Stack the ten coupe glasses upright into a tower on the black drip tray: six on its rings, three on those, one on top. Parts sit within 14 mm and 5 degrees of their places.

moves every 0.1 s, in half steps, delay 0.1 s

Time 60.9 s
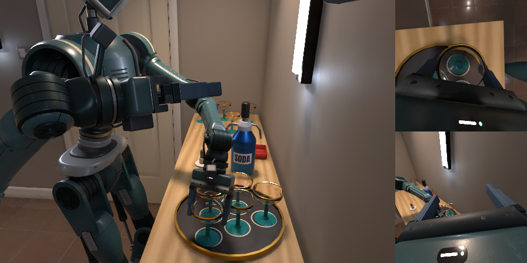C521 R501525363580508559559472424110e402567352 L507624406483591461408500539090e500561500

L500500500500500500513
hold
hold
hold
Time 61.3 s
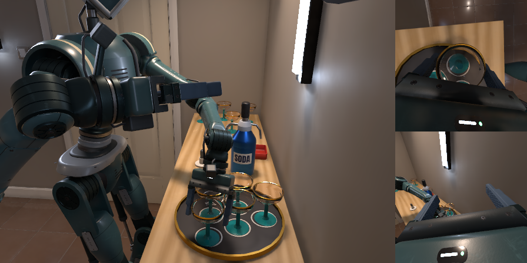C521 R501525363580508559559472424110e402567352 L507624406483591461408500539103e500561500

L502498501
L503480508
L506458516
L509440530500496500500
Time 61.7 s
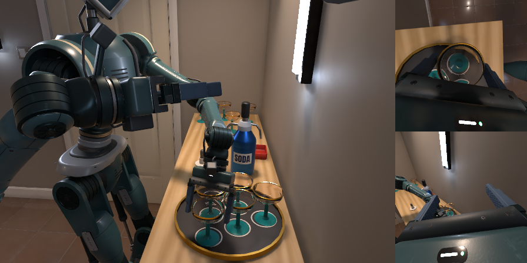C521 R501525363580508559559472424110e402567352 L507620408483591461408500539103e502560502

L509432548500492500507
L505442581500482500500
L501458610500472500500
L496476627500468500500
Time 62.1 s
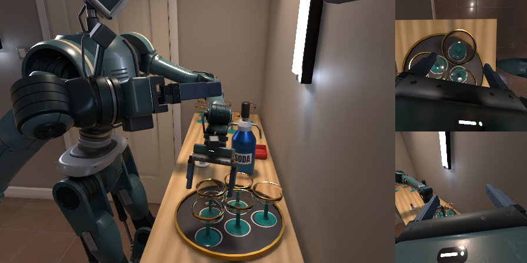C521 R501525363580508559559472424110e402567352 L508607424489591459404501527110e509555521

L492490632500466500500
L490500636501464503500
L490504636501462503500
L489508637502462501500
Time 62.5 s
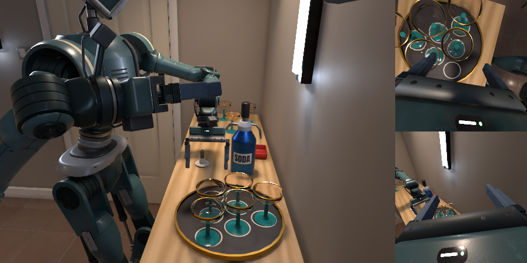C521 R501525363580508559559472424110e402567352 L506606452500590457400500502110e508554550

L489508637500462500500
L492510636500460500500
L494510637502458501500
L496508638502458501500
